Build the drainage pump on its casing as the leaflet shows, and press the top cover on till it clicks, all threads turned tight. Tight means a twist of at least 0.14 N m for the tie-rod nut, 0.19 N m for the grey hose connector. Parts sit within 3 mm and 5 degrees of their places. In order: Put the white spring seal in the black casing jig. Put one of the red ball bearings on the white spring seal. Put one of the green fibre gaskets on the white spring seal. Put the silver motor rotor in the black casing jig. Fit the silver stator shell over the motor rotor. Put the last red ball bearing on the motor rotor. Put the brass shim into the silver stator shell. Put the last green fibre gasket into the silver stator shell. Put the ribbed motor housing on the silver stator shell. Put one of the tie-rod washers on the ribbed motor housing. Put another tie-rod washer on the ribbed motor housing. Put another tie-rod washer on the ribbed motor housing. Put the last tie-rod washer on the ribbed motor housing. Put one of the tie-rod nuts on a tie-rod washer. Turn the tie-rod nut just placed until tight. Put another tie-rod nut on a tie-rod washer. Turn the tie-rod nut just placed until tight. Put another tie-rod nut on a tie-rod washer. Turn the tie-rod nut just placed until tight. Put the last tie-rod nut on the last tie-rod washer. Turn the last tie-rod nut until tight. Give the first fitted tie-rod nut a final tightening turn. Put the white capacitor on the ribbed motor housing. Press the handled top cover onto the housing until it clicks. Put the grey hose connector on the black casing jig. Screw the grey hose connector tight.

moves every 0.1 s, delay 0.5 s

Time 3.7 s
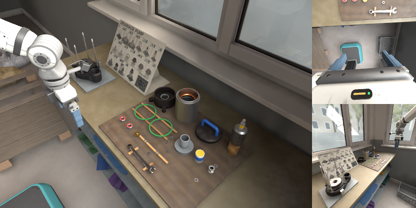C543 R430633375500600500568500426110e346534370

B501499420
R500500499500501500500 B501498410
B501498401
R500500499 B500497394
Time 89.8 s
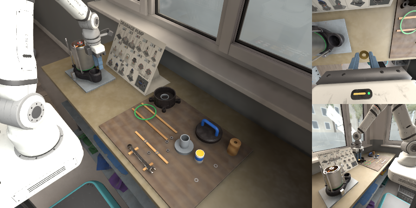C543 R426654486501600499566499425029e407533421

R467490548
R472493540
R479496531
R486498521
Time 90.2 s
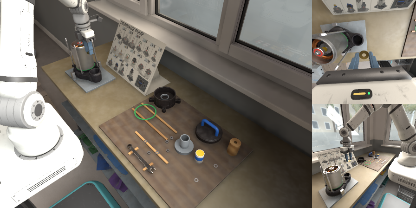C543 R413648506501600499566499425029e403538429

R491500513
R494502508
R497503504
R499502502
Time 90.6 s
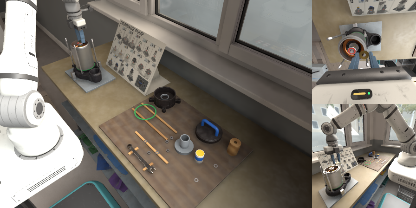C543 R399644527500600499566500425029e397548442

hold
hold
R500505499
R500510498
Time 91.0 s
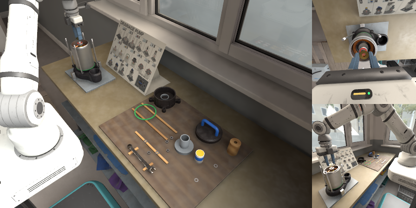C543 R394644534500600500566500425029e395553446

R500512499
R500509500
hold
hold
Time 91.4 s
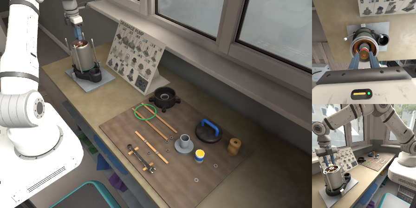C543 R394644534500600500567500425029e395554447

R500500499
hold
R500500500
R500502500
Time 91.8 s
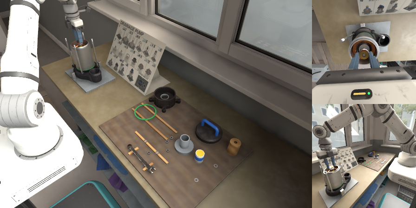C543 R394649534500600500567500425029e395555448

R500504500500500500510
R500504500500500500509
hold
hold
hold
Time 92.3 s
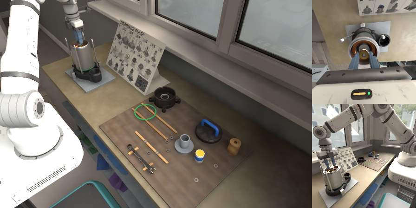C543 R394649534500600500567500425029e395555448

hold
R500491500500500500528
R501483498
R508480491
R518484483
R532494471
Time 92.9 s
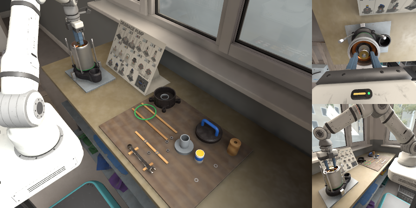C543 R394650534500600500567500425038e395555448

R542505460
R547513454
R548517454
R548521455
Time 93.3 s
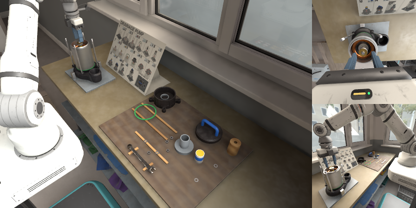C543 R395645533500600500567500425050e395552446

R548523455
R547525455500500499500
R546525455
R546526456
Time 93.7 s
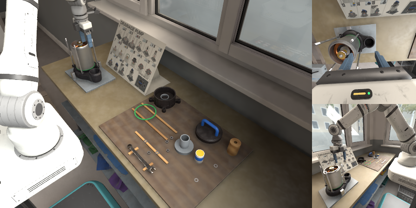C543 R414647514499600500567501425066e405541433

R547527456
R547528456
R546528456499500499500
R545529456
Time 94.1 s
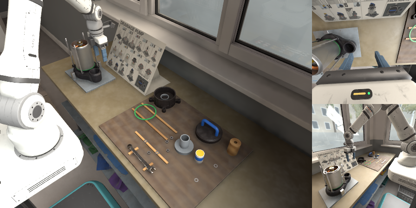C543 R432656497499600500567501425066e412538427

R545530457
R546530457
R544530458
R539527463
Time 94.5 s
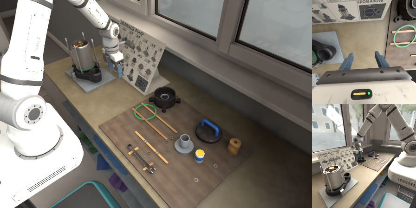C543 R452667478499600501567501425066e423538423

R533524470
R523518480
R513512488
R505505495
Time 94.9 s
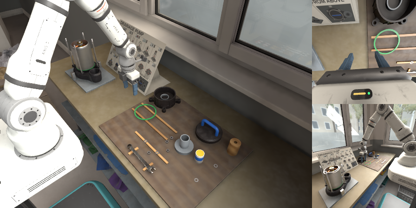C543 R473682457499600500567501426066e442545419

hold
hold
hold
hold
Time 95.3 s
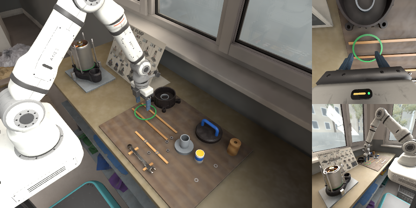C543 R485691445499600500567501426066e452550417

R501505500
R501510500
R501514500
R501514500
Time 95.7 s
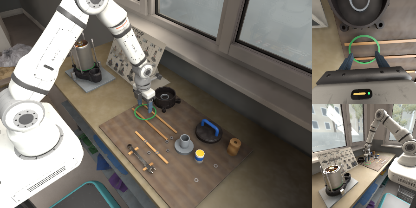C543 R486692444500600500567500426066e452551417

R501510500
R500507500500499500517
hold
R500501500500501500500
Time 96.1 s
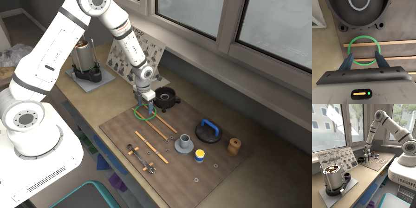C543 R486696444500600500567500426066e454553418

R500499500
hold
hold
hold
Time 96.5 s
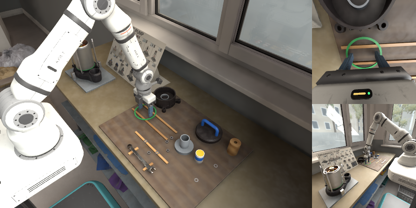C543 R486699444500600500567500426068e456556420

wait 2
R500492500
R499482501
R494467506
R488456515
R479452526
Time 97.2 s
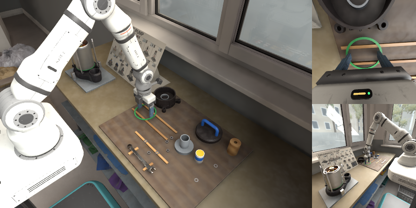C543 R486699444500600500567500425079e456556420

R472455534
R467459539
R464463542
R462466543
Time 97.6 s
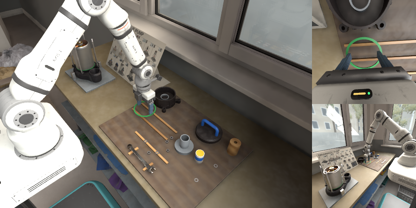C543 R486692445500600500567500425079e452550417

R461469544
R460471544
R458472544
R457474543
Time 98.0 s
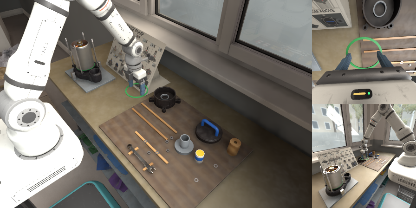C543 R473670461500600500566500425079e433538417

R456476543
R455478543
R454479543
R453480542
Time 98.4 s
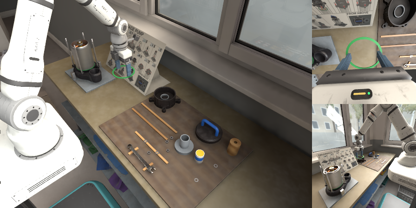C543 R456657480501600499566499425079e421536420

R452482541
R450485541501499501500
R449487541
R450492539
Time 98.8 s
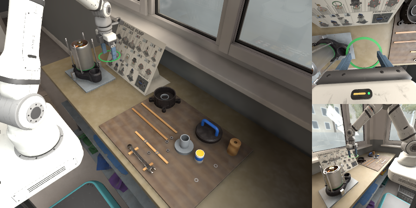C543 R437646499501600499566499425079e412537426

R452497537
R460503530
R470508522
R482512512
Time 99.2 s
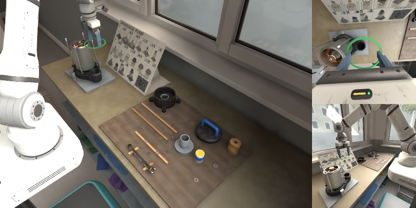C543 R419640515501600500567499426079e405541432

R492513506
R498511502
R500507500
R500503499
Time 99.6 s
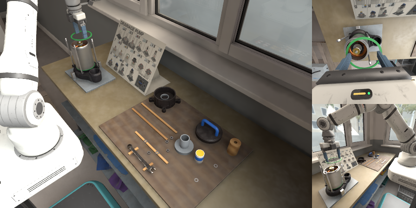C543 R397639532501600500567499426079e396551444

hold
hold
hold
R500504500
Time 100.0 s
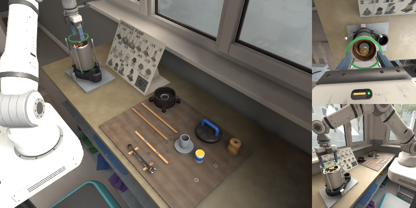C543 R394643534500600500567500426079e395553446

R499509499
R499514499
R500514500
R500511500
R500507500
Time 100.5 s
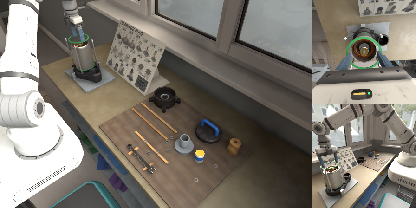C543 R394644534500600500567500426079e395553447

hold
hold
R500500500500500500490
hold
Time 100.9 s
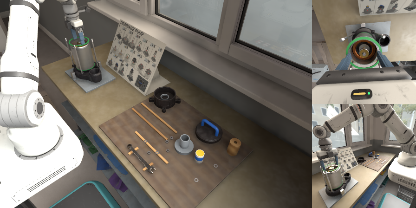C543 R394649534500600500567500426079e395555448

hold
hold
hold
hold
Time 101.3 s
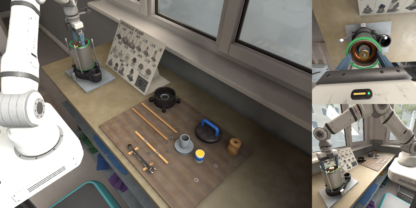C543 R394651534500600500567500426079e395555448

R500492499500500500503
R501484498
R507480493
R516482485
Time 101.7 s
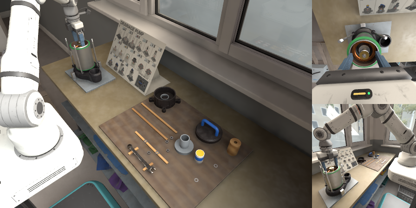C543 R394651534500600500567500426069e395555448

R529488473500501500500
R539496463
R546504458
R549509458
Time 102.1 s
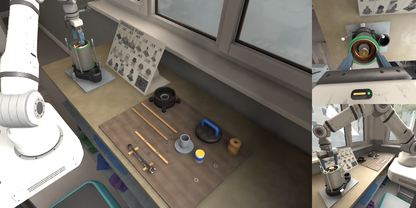C543 R394647533500600500567500426072e395554447

R550512459
R551514461
R552516463
R552517465499501499500
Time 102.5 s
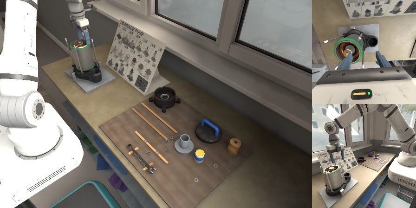C543 R410644518500600501566501425072e402543435

R553518466
R554519468
R555520470
R556520472500501500500
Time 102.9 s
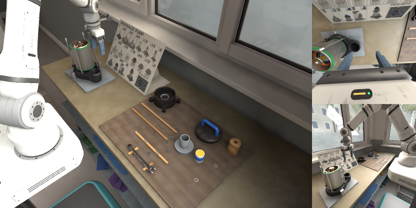C543 R429649503500600501566501425072e409538429

R556520473
R557521474
R558521477
R558522479
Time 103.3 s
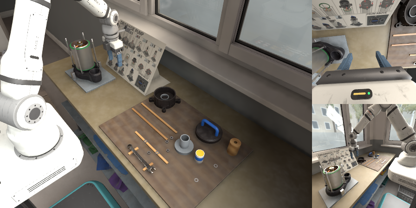C543 R452657489500600500566500425072e419538424

R558523480
R556522482500501499500
R549520485
R540517489
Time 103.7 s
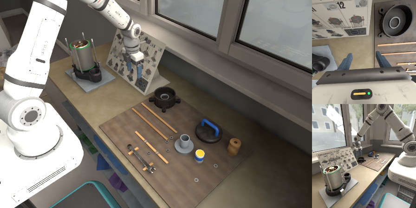C543 R479667476499600500565501424072e437544423

R527513493
R516508496
R507503499
R502500500
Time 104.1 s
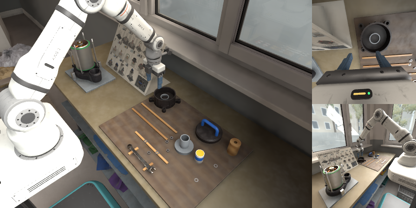C543 R500676469499600500565501424072e449552422

hold
hold
R500509500
R500518500
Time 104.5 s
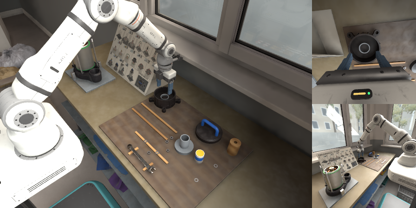C543 R511681466499600500565501424072e458559422

R500525500
R500525500
R500519500500499500500
R501511500500498499522
R500505500500500499500
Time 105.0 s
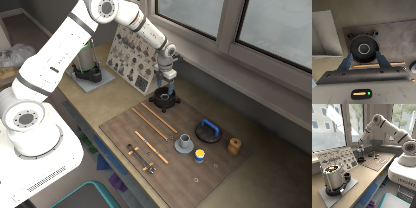C543 R511682466500600500565500424072e458560422

hold
hold
hold
hold
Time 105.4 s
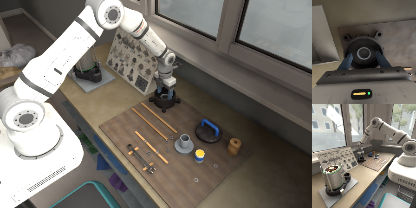C543 R511692466499600500565500424072e461566425

hold
hold
hold
hold
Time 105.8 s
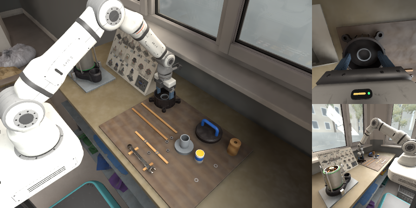C543 R511693466500600500565500424085e461566425

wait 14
R500490500
R500479500
R500462500
R499451499
R500445500
R500445500
R497441500
R491437501
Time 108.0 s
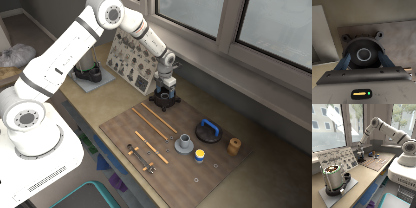C543 R511690466500600500565500424086e460564424

R479436503
R466440505
R453448507
R444456510
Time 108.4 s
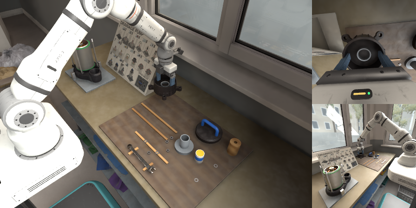C543 R511669466500600500565500424086e454553419

R439466513
R436473517500499501500
R435479520
R435483523
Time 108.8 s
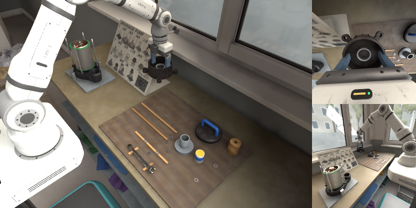C543 R501641468500600500565500424086e437537411

R435488526
R435491530
R437495534
R438496537501499500500
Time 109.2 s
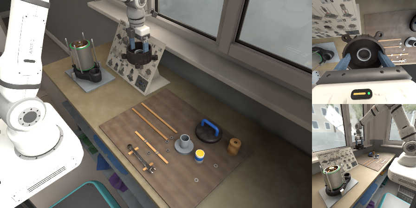C543 R478630473500600500565500424086e425531407

R440499539
R442501542
R445503545500499501500
R447504547
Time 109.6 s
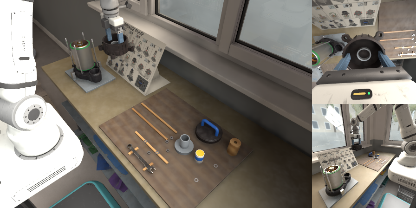C543 R447625486500600499565500424086e411528409

R449506548
R453507548
R461508543
R470507535
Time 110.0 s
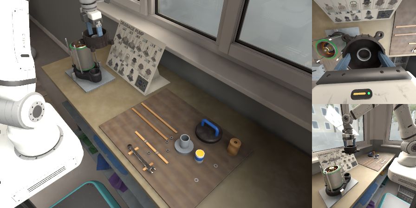C543 R425625501501600500566500425086e406531416

R480504525
R487502517
R492502510
R495501506
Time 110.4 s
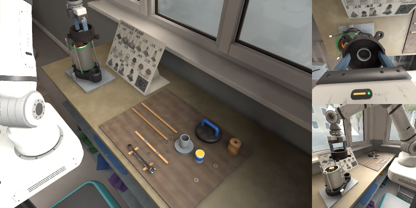C543 R404628521500600499567499425086e399540432

hold
hold
hold
hold
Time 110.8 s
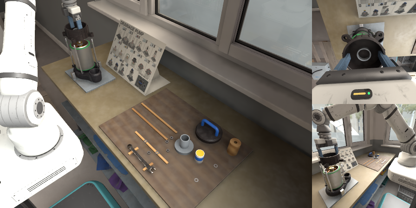C543 R394632533500600500567500425086e395550443

hold
hold
R500497499
R500502499500499500500
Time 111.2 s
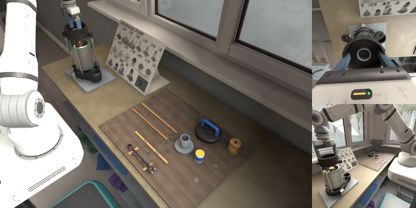C543 R393633534500600500567500425086e395550444

R500507498
R500508499
R500505499
R500501499
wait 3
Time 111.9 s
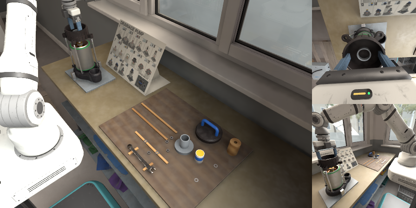C543 R394635534500600500567500426086e395551444

hold
R500501499
R500505499
R500508499
